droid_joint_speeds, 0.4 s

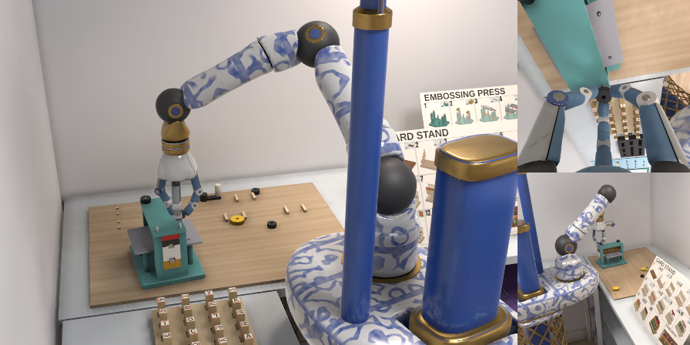R joints 8 47 67 102 -48 64 -137, 425 285 187, 0 1 -100, -84 -54 -1, 19, tips 0 -18 146, 15 9 146, -15 8 146. Torso joints 577. Base. Camera -883 790 935, 80 -43 -43, -48 -88 -1

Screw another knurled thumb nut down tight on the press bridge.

[-0.02, 0.02, -0.01, 0.00, -0.03, 0.00, -0.05, 0.97, 0.000, 0.000, 0.000, 0.000, 0.000, 0.000, 0.000, 0.000, 0.000, 0.000, 0.000, 0.000, 0.000]
